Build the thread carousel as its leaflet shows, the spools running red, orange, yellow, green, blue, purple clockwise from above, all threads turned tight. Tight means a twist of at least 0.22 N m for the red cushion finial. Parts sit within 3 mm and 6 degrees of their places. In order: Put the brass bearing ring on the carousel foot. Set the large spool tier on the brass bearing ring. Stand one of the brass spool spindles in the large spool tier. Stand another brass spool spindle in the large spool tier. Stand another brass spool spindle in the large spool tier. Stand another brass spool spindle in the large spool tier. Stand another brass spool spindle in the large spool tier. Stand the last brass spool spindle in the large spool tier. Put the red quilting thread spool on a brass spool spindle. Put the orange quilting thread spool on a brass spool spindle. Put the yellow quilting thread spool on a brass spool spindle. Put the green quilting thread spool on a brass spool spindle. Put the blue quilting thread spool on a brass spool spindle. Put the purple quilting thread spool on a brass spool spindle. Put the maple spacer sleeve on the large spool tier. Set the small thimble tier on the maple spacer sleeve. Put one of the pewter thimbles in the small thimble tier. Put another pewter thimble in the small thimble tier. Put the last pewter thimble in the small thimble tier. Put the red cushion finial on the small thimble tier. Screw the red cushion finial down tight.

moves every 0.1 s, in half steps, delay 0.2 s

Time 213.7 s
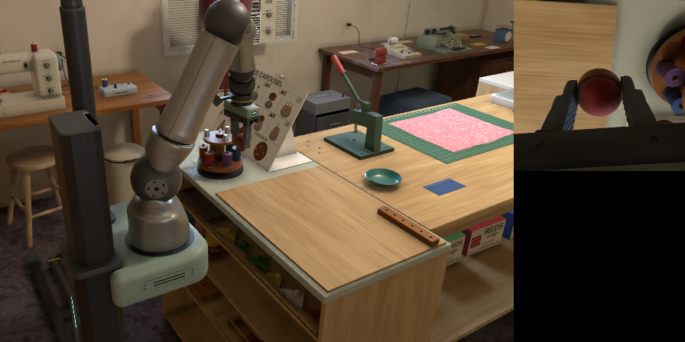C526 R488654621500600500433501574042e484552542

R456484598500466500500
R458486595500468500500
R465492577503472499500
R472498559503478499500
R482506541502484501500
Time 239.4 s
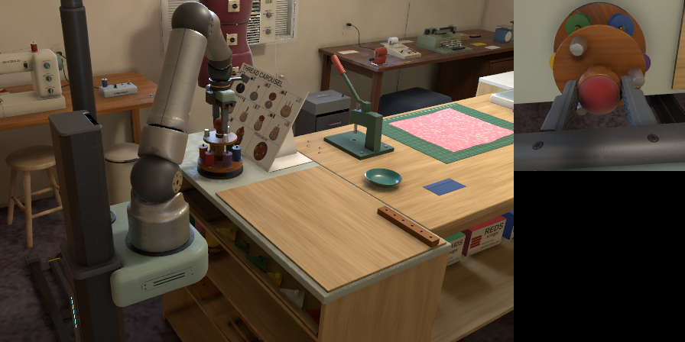C526 R472656657500600500545500411042e459558577

R499498497500608500500
R499498497500604500500
R498498499500588500500
R498498499500564500500
R500498500500534500500
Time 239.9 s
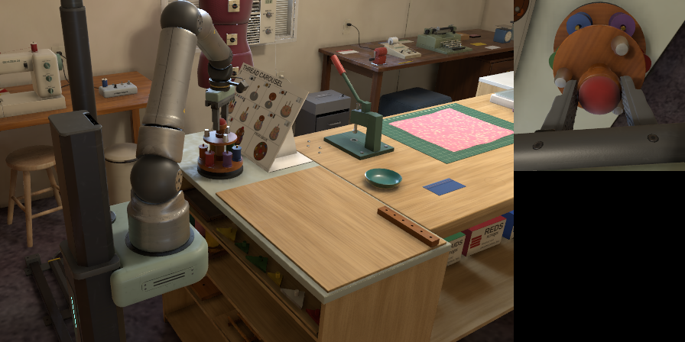C526 R472656657500600500447500415042e453558578

R500498500500512500500
hold
hold
R500498500500500500513
hold
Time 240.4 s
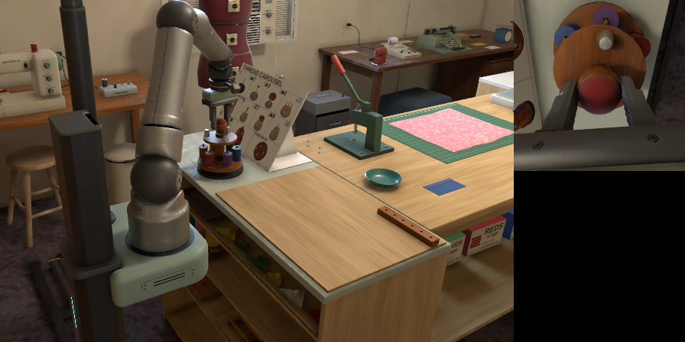C526 R472656657500600500424500435042e451558578

hold
hold
R498500499500492500500
R498500499500454500500
R501500498500416500500
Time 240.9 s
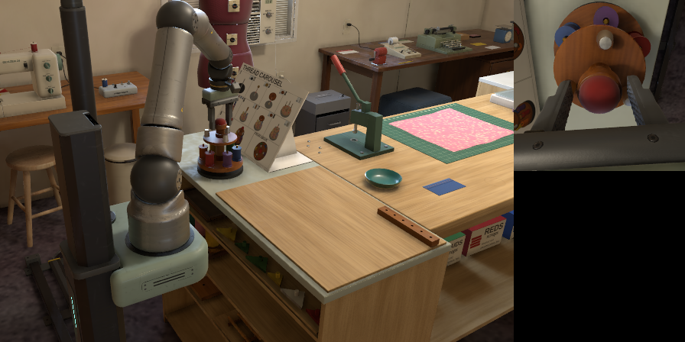C526 R472656657500600500424500435055e451558578

R503500499500398500500e531500494
R500500500500394500500
R500500500500396500500
R500500500500396500500
R500500500500394500500
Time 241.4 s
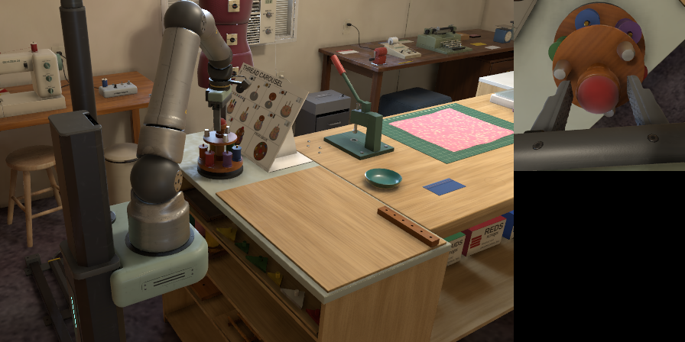C526 R472656657500600500487500401055e456558577

R500500500500396500500
R500502500500396500500
R500502500500394500500
R500500500500396500500
R500498500500396500500
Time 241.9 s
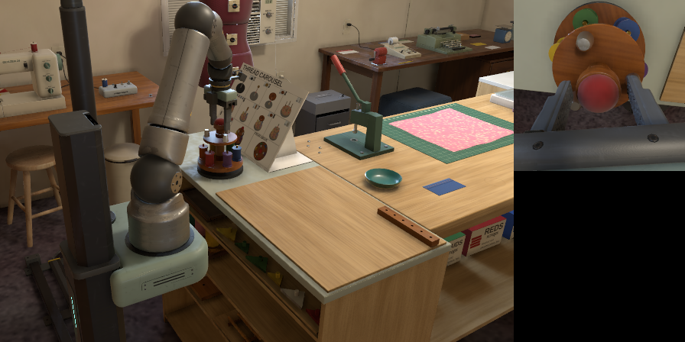C526 R472656657500600500583500444055e464559575

R500500500500394500500
R500500500500394500500
R500500500500396500500
R500500500500396500500
R500500500500396500500
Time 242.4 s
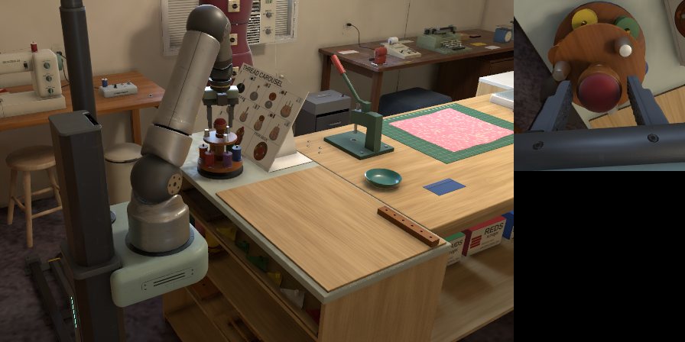C526 R472656657500600500595500530055e470560575

R500500500501396498500
R500502500501394498500
R500500500500394500500e537516499
R500500500500396500500
R500500500500396500500
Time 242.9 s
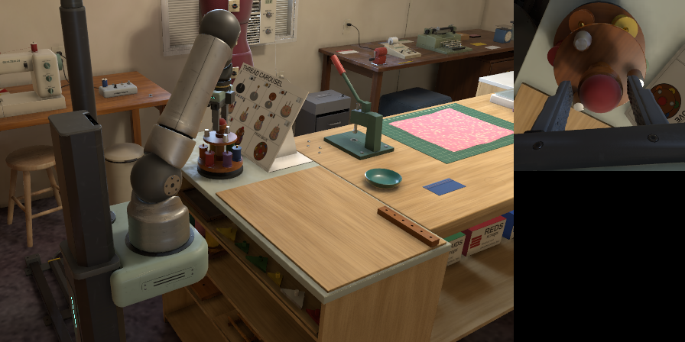C526 R472656657500600500526500597055e477562574

R500500500500396500500
R502500501500396500500
R500502500500394500500
R498500499500398500500
R500500500500412500500
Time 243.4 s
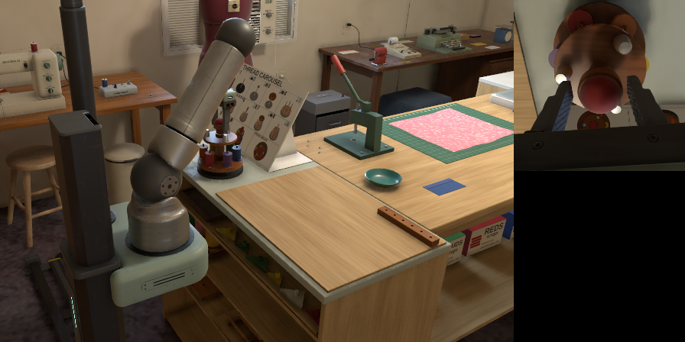C526 R472656657500600500433500574055e487567573

R500500500500430500500
R500500500500452500500
R500500500500472500500
R500500500500488500500
hold
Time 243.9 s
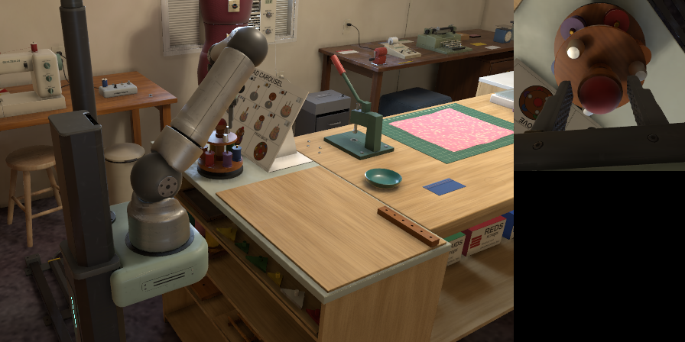C526 R472656657500600500400500506055e494572573

hold
R500500500500500500460
R500500500500500500460
R500500500500500500460
R500500500500500500490
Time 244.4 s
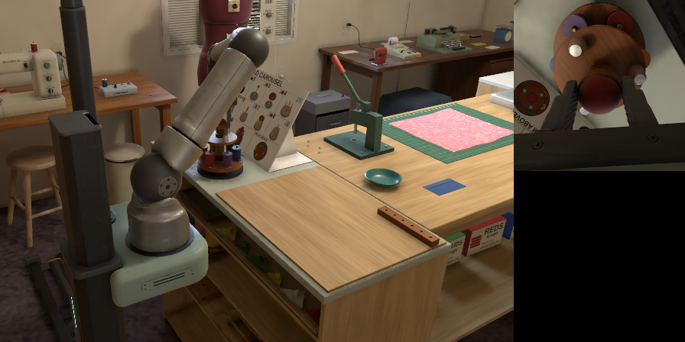C526 R472656657500600500400500502042e494572573

R500500500500508500490
R500500500500546500490
R500500500500588500500
R500500500500606500500
R500500500500608500500
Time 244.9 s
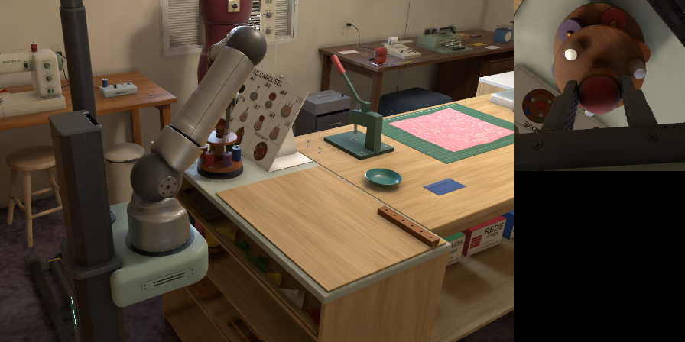C526 R471656657500600500404500527042e492571573

R502500501500608500500e471482500
R503500499500608500500
R503500499500608500500
R503500499500610500500
R501500498500610500500
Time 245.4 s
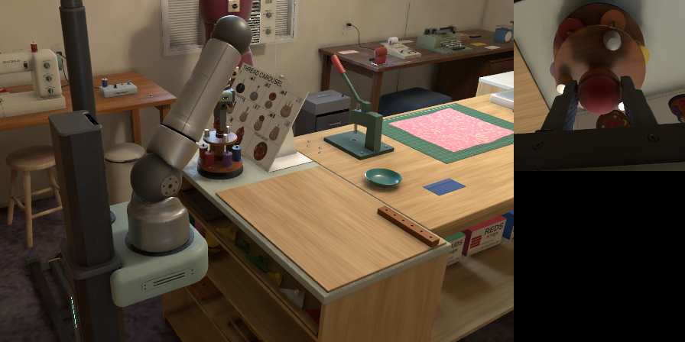C526 R471656657500600500473500596042e484565573

R501500498498610499500
R502500497498608499500
R502500497498608499500
R502500497498610499500
R502500497498608499500
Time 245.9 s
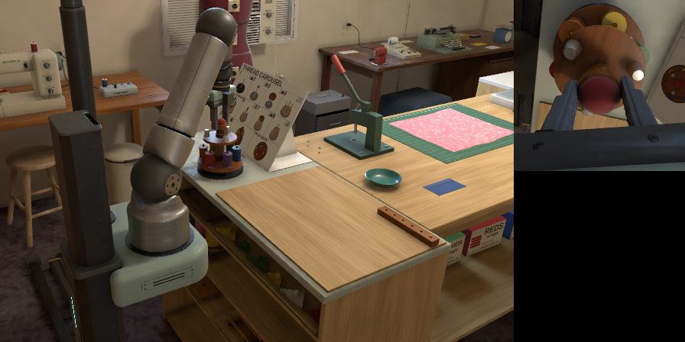C526 R471656658500600501569500572042e474561574

R501500496498608499500
R501500496497610501500
R501500496499608502500
R501500496499608502500
R501500496499610502500
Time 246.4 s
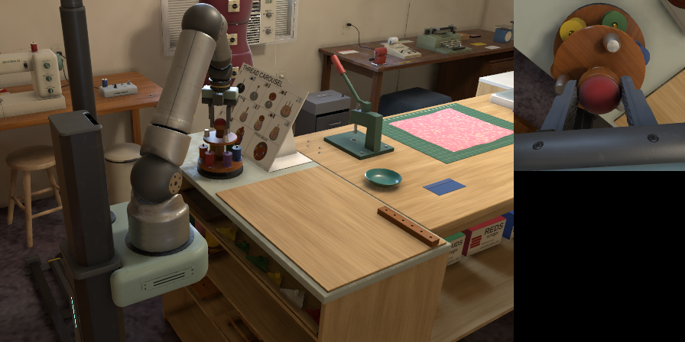C526 R472656658500600501597500477042e466559575

R499500497499610502500
R499500497499608502500
R499498497499608502500
R499498497500608500500
R499498497500606500500
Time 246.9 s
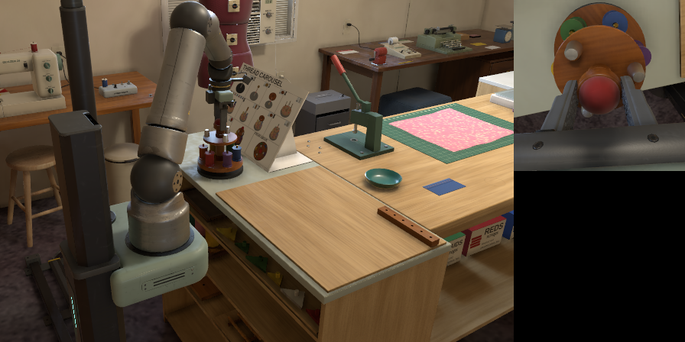C526 R472656657500600500529500404042e459558577

R498498499500588500500
R498500499500566500500
R498500499500538500500
hold
hold
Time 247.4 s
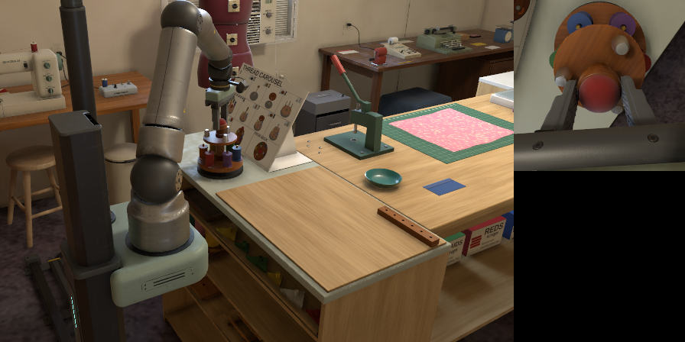C526 R472656657500600501454501411043e453558577

R501502498497502501528
hold
R500502500500502500500
hold
R498496499
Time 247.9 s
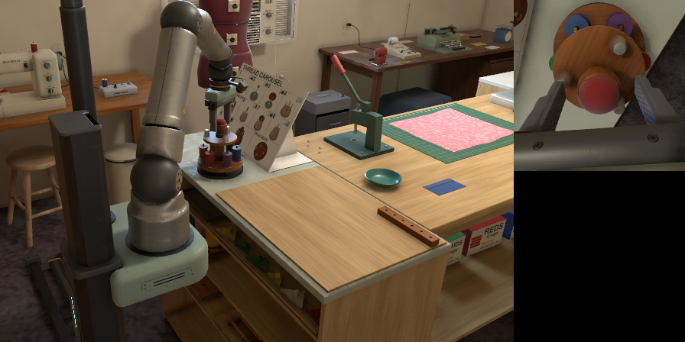C526 R472656657500600500451500413070e453558578

R500478500
R500456500
R497430501
R493414500
R484410499
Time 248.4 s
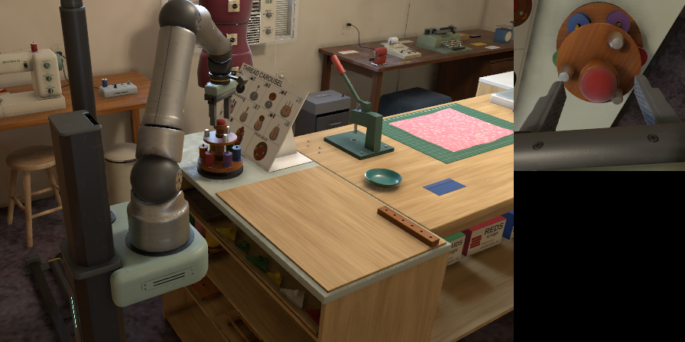C526 R471647657500600500451500413070e452556575

R472416498
R457432500
R447448500
R450462500
R460470499
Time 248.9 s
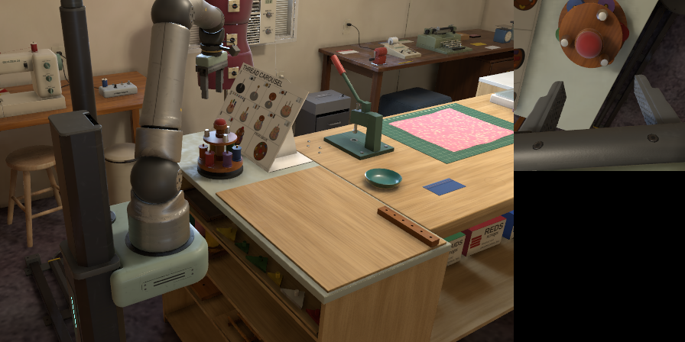C526 R464627657500600500451500413070e450552569

R471478500
R478484500
R487490501
R494496501
R497500501
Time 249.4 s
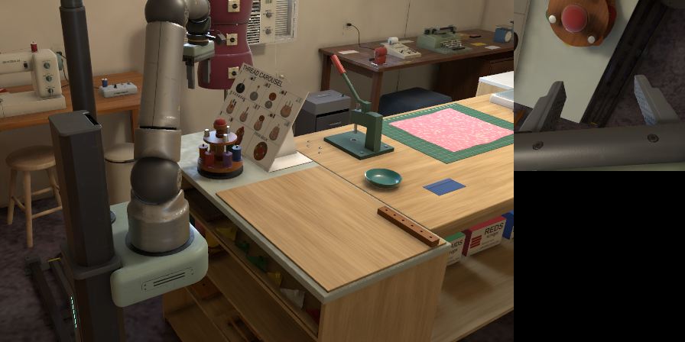C526 R455621657500600500451500413070e446551567

hold
hold
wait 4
R501502498
hold
hold
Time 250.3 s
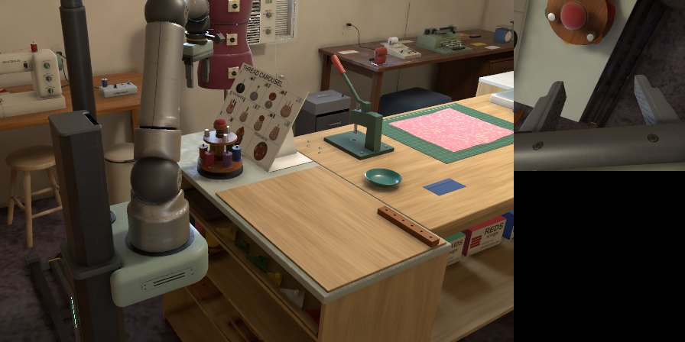C526 R454620657500600500451500413070e446551567

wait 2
R500496500
R500478500
R500456500
R497432501
R494416501
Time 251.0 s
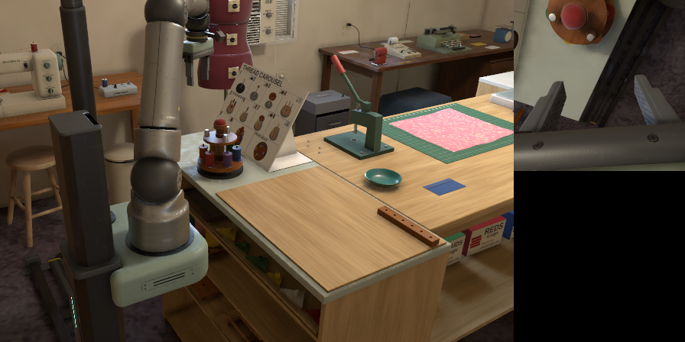C526 R454617657500600500451500413070e446551567

R483412500
R471418500
R457434500
R448450499
R450464500
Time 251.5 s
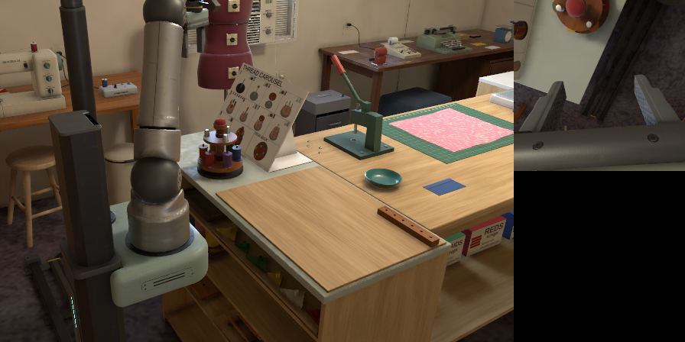C526 R450595657500600501451500413070e445551567

R457472500
R469480499
R479486498
R488492499
R494496501
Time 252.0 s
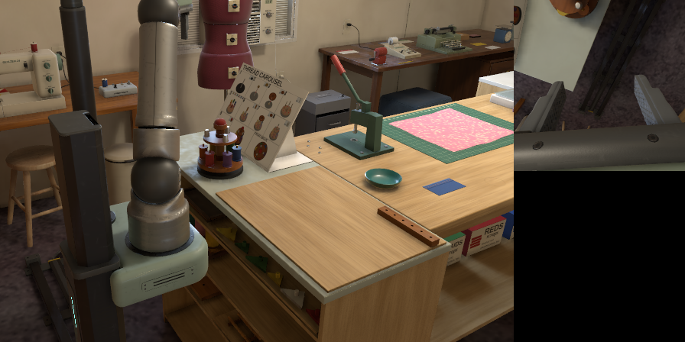C526 R438587656500600500451500413070e442552569

R497498501
hold
hold
hold
hold
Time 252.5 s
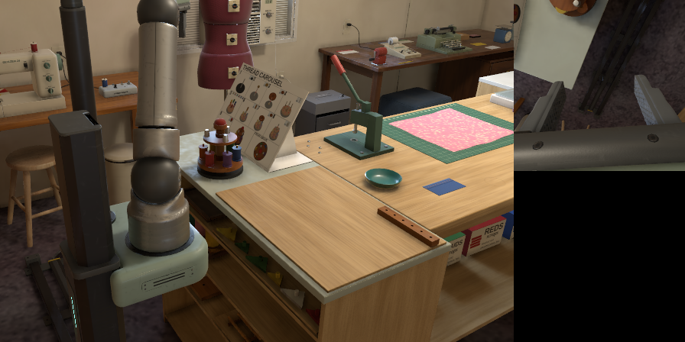C526 R437586656500600500451500413070e441552570

hold
hold
hold
hold
hold
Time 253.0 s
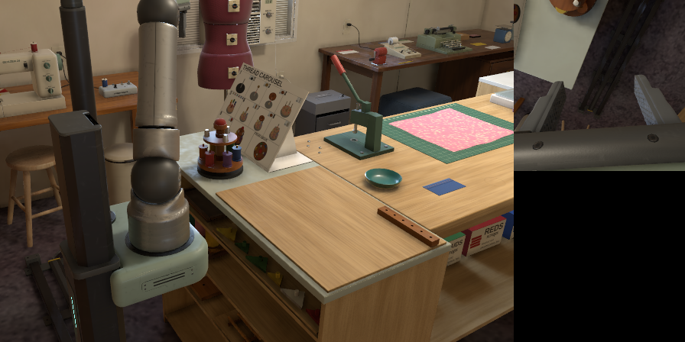C526 R437586656500600500451500413070e441552570

done
